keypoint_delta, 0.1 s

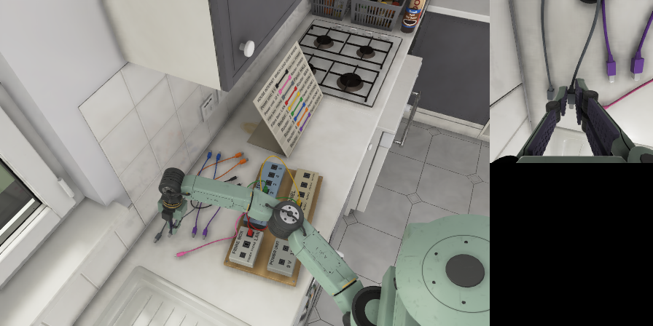R -319 1137 619, -19 98 -6, 92 15 -37, 12. Base. Camera 1197, -5 79 61, 100 6 0

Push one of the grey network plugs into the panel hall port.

R532473520510501517490499531 B500500500
